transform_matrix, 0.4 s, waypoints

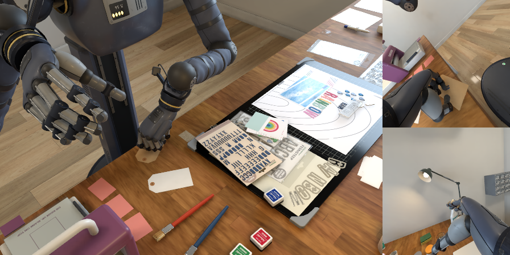R 524 -303 403, 74 43 -52, 66 -63 41, 96, tips 15 -12 123, 21 106 124, 4 106 125, -13 107 122, -28 104 102. L 298 -93 3, 1 6 -100, 13 99 6, 4, tips 18 -33 106, 18 -61 107, 6 -43 72, -10 -41 62, -22 -40 56. Camera 855 -451 676, -55 48 -68, 69 72 -5
right matrix: 0.152 0.659 0.736 0.524 0.643 -0.632 0.433 -0.303 0.751 0.407 -0.520 0.403; gripper: 0.096; thumb: 0.015 -0.012 0.123; index: 0.021 0.106 0.124; middle: 0.004 0.106 0.125; ring: -0.013 0.107 0.122; little: -0.028 0.104 0.102
left matrix: -0.991 0.133 0.013 0.298 0.133 0.989 0.062 -0.093 -0.005 0.063 -0.998 0.003; gripper: 0.004; thumb: 0.018 -0.033 0.106; index: 0.018 -0.061 0.107; middle: 0.006 -0.043 0.072; ring: -0.010 -0.041 0.062; little: -0.022 -0.040 0.056

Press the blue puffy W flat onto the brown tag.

right matrix: 0.153 0.659 0.736 0.524 0.643 -0.632 0.433 -0.303 0.751 0.407 -0.520 0.403
left matrix: -0.991 0.134 0.012 0.298 0.134 0.989 0.066 -0.093 -0.003 0.067 -0.998 -0.005; gripper: 0.005; index: 0.018 -0.061 0.108; middle: 0.006 -0.043 0.074; ring: -0.010 -0.041 0.065; little: -0.022 -0.040 0.059
